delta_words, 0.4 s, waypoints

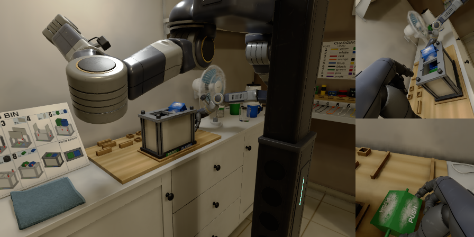R 68 397 1200, -42 85 -32, -61 0 80, 46, tips 15 4 125, 16 88 125, 6 44 67, -10 40 59, -20 39 54. L -201 94 730, 14 95 27, -43 31 -85, 63, tips 15 7 124, 16 -100 126, 7 -43 74, -10 -40 66, -22 -39 60. Base. Camera 449, -1 27 96, 100 2 0

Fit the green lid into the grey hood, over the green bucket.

R left 10 up 150 near 18 tipaway 7 ccw 2 tipright 9 close 15t501529497i501471496m500500500r500500500l501500500 L close 1t500500500i500501500m500500499r500500500l501500499 B500500500
